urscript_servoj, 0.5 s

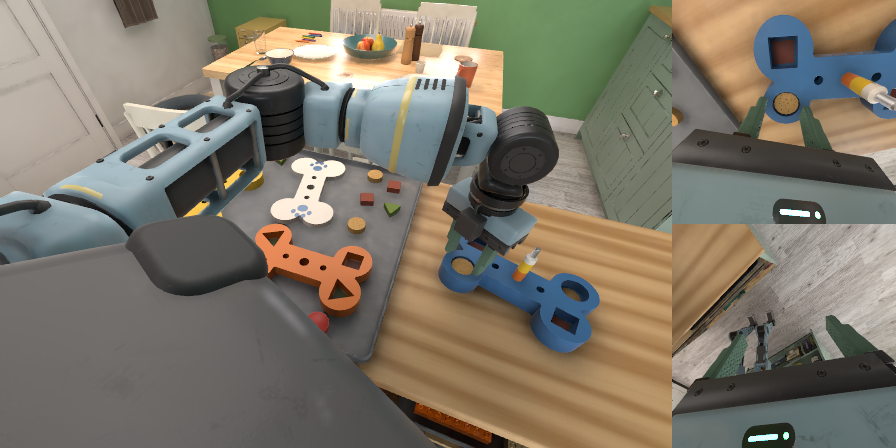R joints 17 132 13 119 129 -73 31, 383 -360 230, 1 0 -100, 0 -100 0, 110. L joints 112 30 -91 91 88 -88 51, 533 135 58, 0 0 -100, -18 -98 0, 47. Torso joints 431. Base. Head 46 46. Camera 157 57 462, 49 50 -72, 72 -70 0
servoj([0.2979, 2.3046, 0.2246, 2.0825, 2.2487, -1.2758, 0.5413]) # right
rq_move(0) # right
servoj([1.9596, 0.5180, -1.5866, 1.5910, 1.5432, -1.5413, 0.8931]) # left
rq_move(147) # left
set_torso([0.431])
set_base([0.000, 0.000, 0.0000])
set_head([0.7975, 0.8008])

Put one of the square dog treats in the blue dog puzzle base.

servoj([0.2948, 2.3042, 0.2237, 2.0829, 2.2472, -1.2737, 0.5413]) # right
servoj([1.9813, 0.6323, -1.5855, 1.4424, 1.5676, -1.5522, 0.9138]) # left
set_base([0.000, 0.000, 0.0002])
